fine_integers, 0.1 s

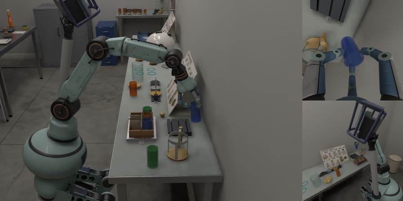R 607 -157 205, 40 -8 -91, 90 -16 41, 48, tips 0 -32 145, 28 15 146, -28 14 145. Base. Camera 291 -1430 878, 8 89 -45, 100 -9 -1
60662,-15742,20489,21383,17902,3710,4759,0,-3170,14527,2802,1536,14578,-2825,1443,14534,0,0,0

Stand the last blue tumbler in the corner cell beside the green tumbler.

56333,-12644,21083,21115,18465,3747,3306,0,-2671,14358,1702,1136,14278,-1826,1243,14334,3,-1,-1
